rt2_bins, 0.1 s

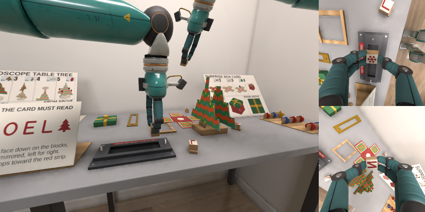R 618 -222 308, 60 2 -80, 65 -60 47, 21, tips 0 -19 145, 12 19 146, -12 19 146. L 476 -70 88, 15 -1 -99, -99 1 -15, 21, tips 0 19 145, 12 -19 147, -12 -19 146. Base. Camera 190 -20 205, 96 -21 -21, -21 -98 0

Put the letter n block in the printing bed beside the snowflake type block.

0 128 128 128 128 128 128 241 128 128 128 128 128 128 128 128 128 129 128 126 127 127 129 242 128 128 128 128 128 128 128 128 128 128 128 128
